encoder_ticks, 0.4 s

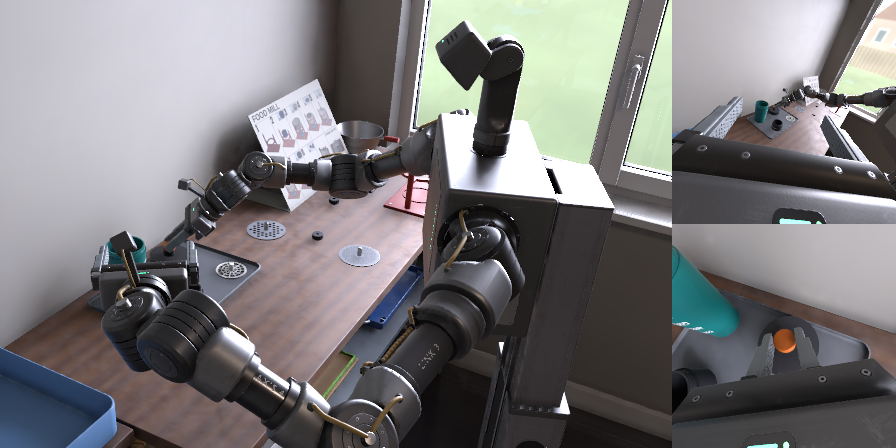R joints 44 36 -36 75 -44 -34 -115, 729 -334 72, 69 17 -70, 24 -97 0, 29. L joints 60 61 -25 89 -60 47 -115, 562 334 456, 26 -96 -7, -96 -26 3, 110. Torso joints 818. Base. Camera 251 1254 1034, 4 -88 -48, -99 -8 7
2550,2461,1642,2898,1547,1666,738,29,2726,2747,1764,3060,1365,2578,742,110,818,0,0,2048

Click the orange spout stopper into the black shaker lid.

2543,2460,1638,2894,1559,1671,730,0,2726,2748,1765,3061,1366,2579,742,110,818,0,0,2048
